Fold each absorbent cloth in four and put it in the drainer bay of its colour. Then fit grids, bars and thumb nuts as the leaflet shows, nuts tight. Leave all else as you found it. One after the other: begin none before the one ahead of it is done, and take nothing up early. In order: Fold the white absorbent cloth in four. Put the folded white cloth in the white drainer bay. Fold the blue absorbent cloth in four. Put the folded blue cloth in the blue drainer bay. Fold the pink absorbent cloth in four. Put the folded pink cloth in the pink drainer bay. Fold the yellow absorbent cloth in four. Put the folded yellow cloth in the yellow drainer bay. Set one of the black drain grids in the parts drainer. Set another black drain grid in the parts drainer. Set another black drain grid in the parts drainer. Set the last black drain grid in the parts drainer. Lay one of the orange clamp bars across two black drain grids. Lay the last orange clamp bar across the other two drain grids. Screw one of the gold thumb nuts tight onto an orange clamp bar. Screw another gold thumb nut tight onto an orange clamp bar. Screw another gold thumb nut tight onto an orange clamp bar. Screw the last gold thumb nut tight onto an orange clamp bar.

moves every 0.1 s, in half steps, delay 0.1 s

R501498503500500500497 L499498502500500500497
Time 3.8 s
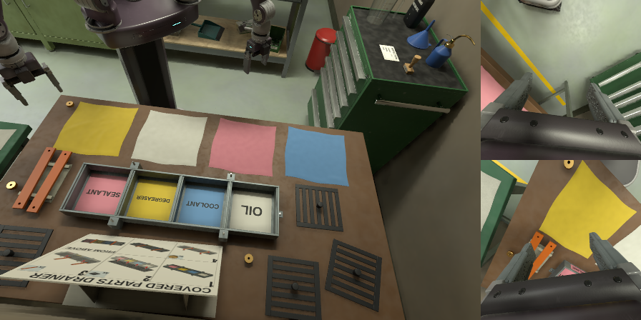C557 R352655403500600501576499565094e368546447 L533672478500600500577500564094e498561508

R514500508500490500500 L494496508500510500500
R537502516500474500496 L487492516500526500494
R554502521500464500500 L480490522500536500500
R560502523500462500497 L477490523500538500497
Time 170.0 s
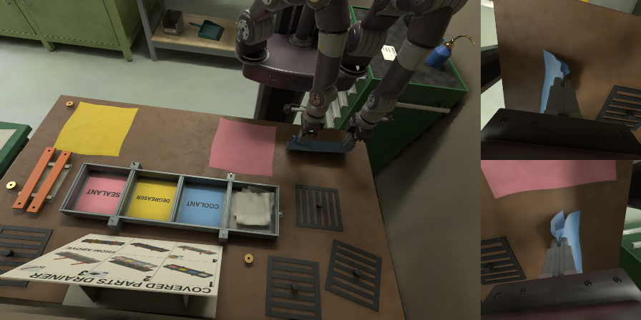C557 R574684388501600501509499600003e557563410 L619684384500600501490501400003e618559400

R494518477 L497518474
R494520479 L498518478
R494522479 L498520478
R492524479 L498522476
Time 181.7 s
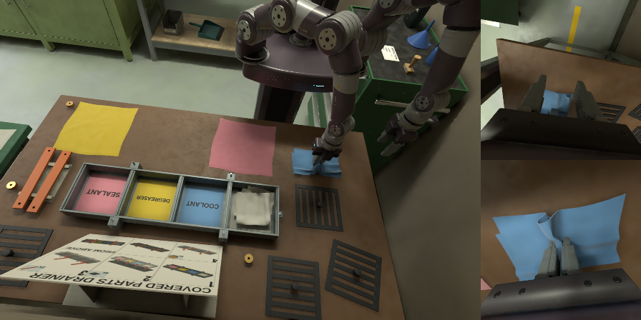C557 R594703378500600500600500490010e571585403 L645670375500600500490500400049e632552408

R498488502
R498480502
R498472502 L498498502
R498466502
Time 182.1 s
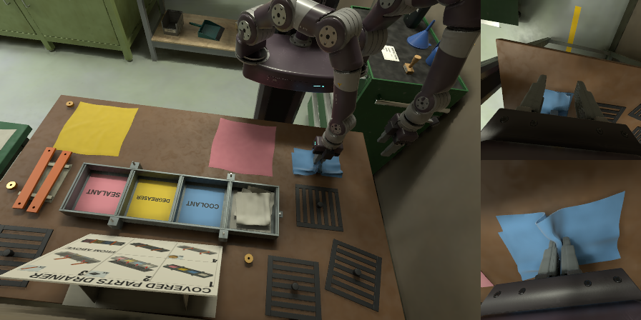C557 R594700378500600500600500490009e570582404 L645671375500600500490500400049e632552408

R498462502
R498456502
R496454502
R498450502
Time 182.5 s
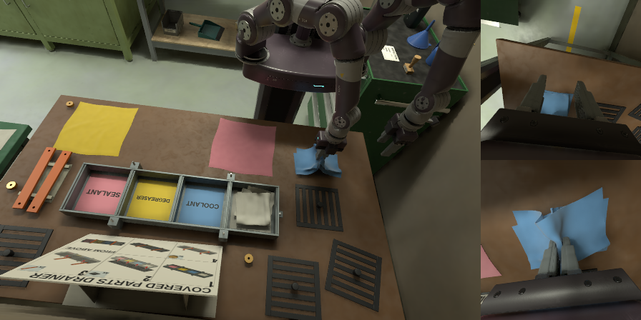C557 R594691378500600500600500490009e568575407 L645671375500600500490500400049e632552408

R498450502
R498452502
R498454502
R496460500
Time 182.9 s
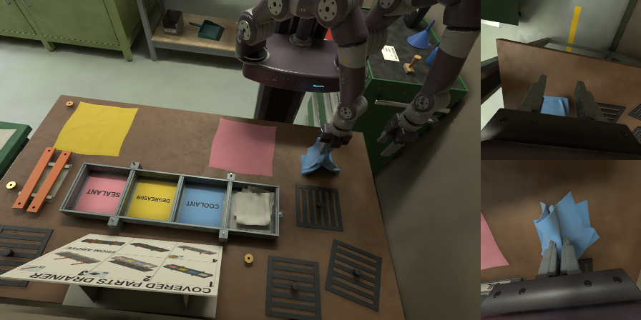C557 R594681378500600500600500490009e566568410 L645671375500600500490500400049e632552408

R494462499
R490464497
R488466497
R485470495
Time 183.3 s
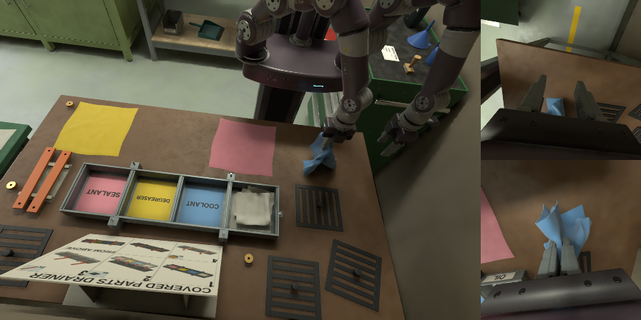C557 R593674377500600500600500490009e563563412 L645671375500600500490500400049e632552408

R485472495
R490482497
hold
hold
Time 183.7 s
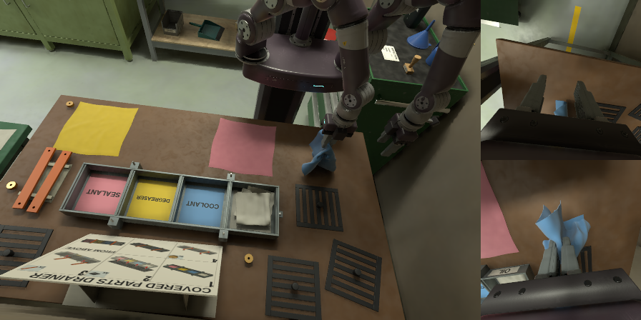C557 R591671376500600500600500490009e561561412 L645671375500600500490500400049e633552408

hold
R498498502
hold
hold
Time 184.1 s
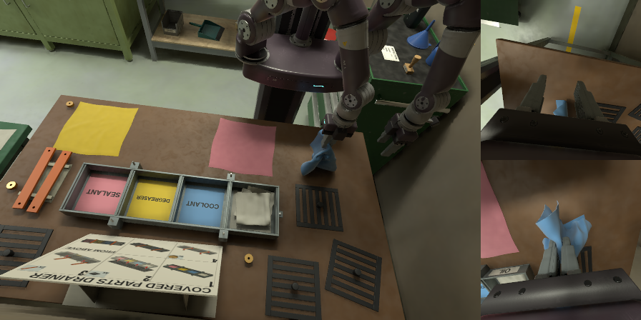C557 R591671376500600500600500490009e561561412 L645671375500600500490500400049e632552408

hold
R500480498
R499462494
R499454490
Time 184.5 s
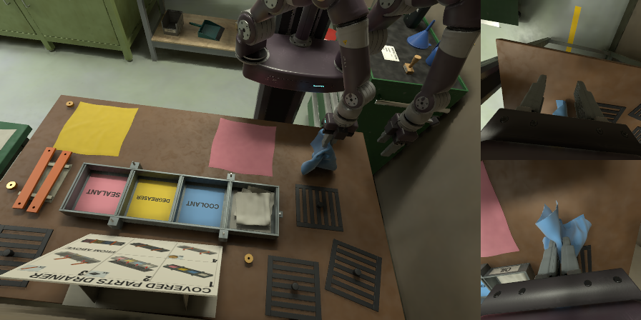C557 R591667375500600500600500491009e560559413 L645671375500600500490500400049e632552408

R501456486
R500460482
R500464480
R501466474
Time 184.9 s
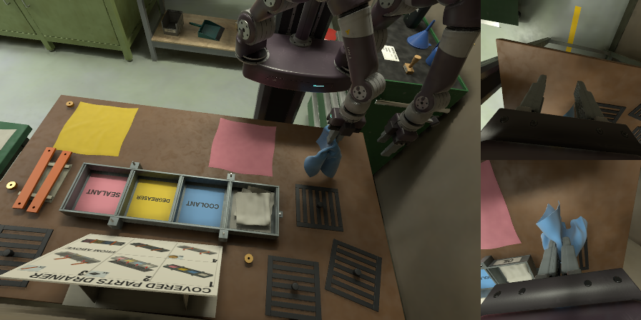C557 R592659371500600500600500490009e558557414 L645671375500600500490500400049e633552408

R501468468
R502468460
R501470454498500500500
R502478460
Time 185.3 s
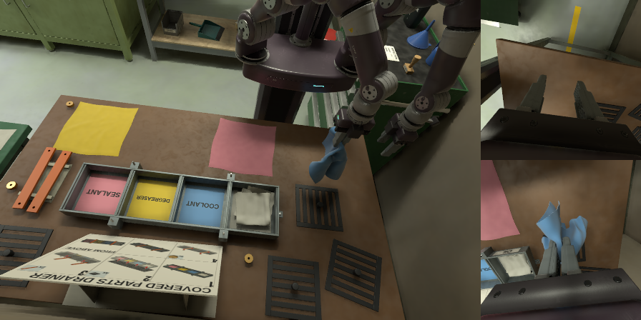C557 R592652363500600501600500491009e557558411 L645671375500600500490500400049e632552408

R501486470
R500492482
R497500494
R498508504
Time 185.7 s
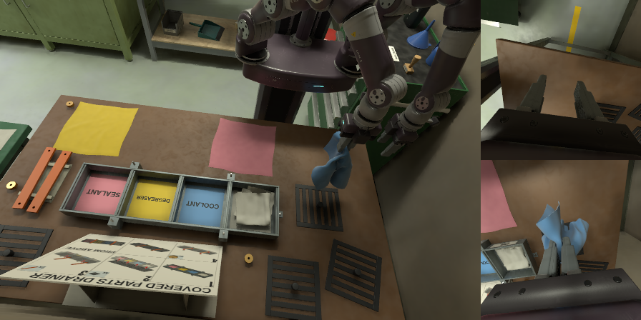C557 R593651358500600500600500491009e558560409 L645671375500600500490500400049e633552408

R499514514
R500516522
R501518528
R501520534
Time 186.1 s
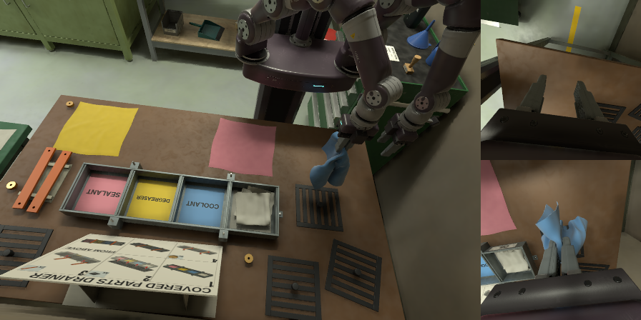C557 R593655362500600500600500491009e558560410 L645671375500600500490500400049e632552408

R502522536
R501520534
R501520532
R501522532
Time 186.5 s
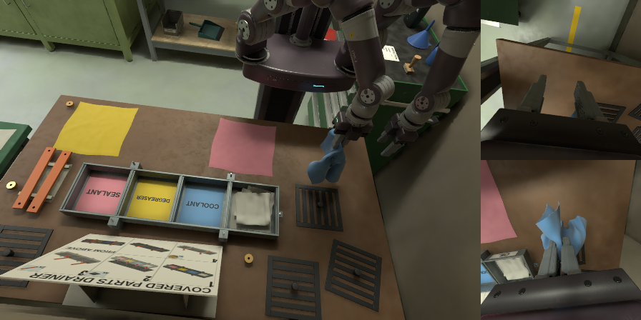C557 R594660368500600500600500490009e559559412 L645671375500600500490500400049e632552408

R503522534
R501524534
R501526534
R502530536
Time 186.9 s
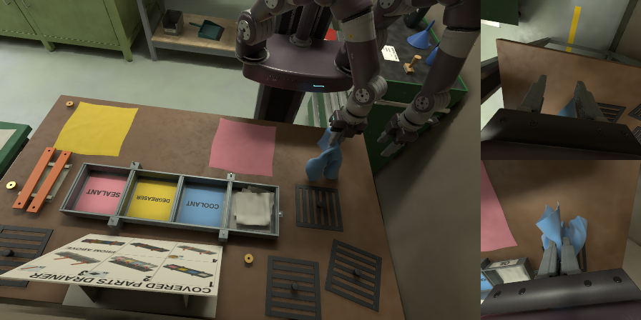C557 R595665375500600500600500491009e561560414 L645671375500600500490500400049e632552408

R502534536
R503536534
R503540534
R501540534
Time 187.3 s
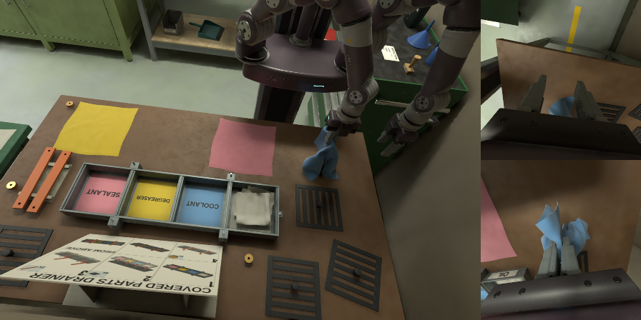C557 R595673382500600500600500490009e564562415 L645671375500600500490500400049e632552408

R501538532
R501536530
R501534528
R503530526
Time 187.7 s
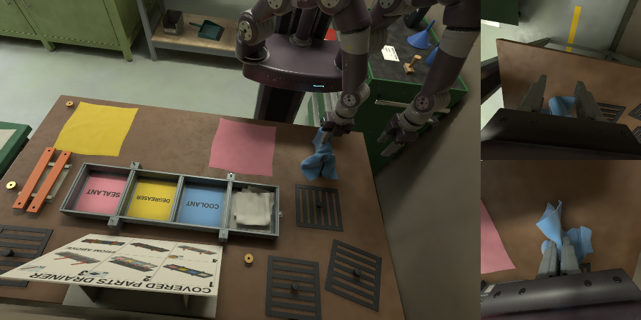C557 R596681388499600500600500490009e567565415 L645671375500600500490500400049e632552408

R501530526
R501530526
R500528524
R500526522
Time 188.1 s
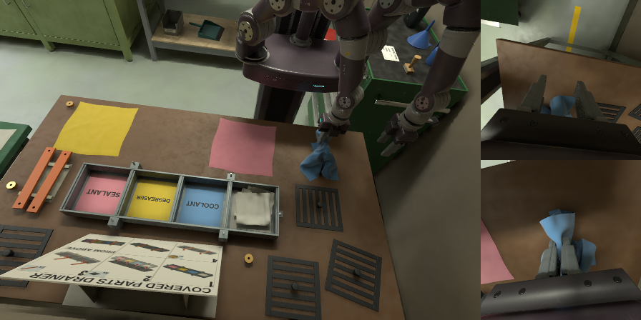C557 R596688393499600500600501490009e570569416 L645671375500600500490500400049e632552408

R502524522
R502524520
R500522520
R500520518
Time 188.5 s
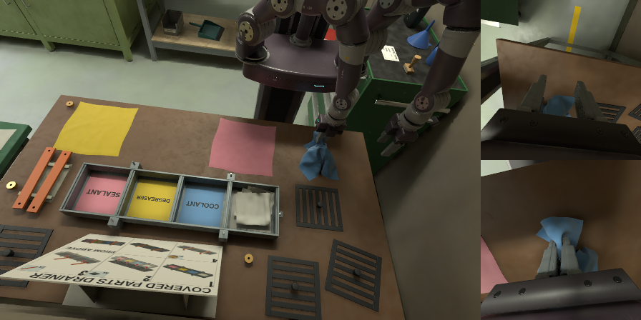C557 R597693397499600500600501490009e573572416 L645671375500600500490500400049e632552408

R500518518
hold
R499502506
R498500502
